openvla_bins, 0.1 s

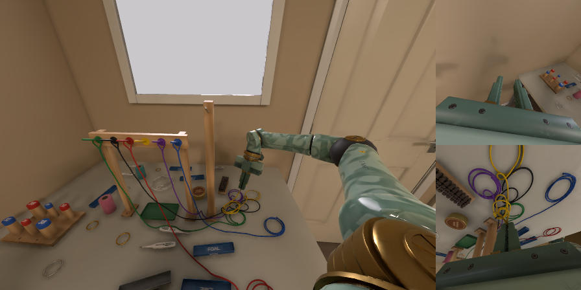R 104 175 617, -26 96 13, 83 29 -47, 3. L -666 263 -77, -72 14 68, 61 -33 72, 24. Base. Head -42 26. Camera 549, 0 -90 -44

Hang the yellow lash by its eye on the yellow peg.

122 125 107 144 116 123 1 128 128 128 128 128 128 56 128 128 128 128 128
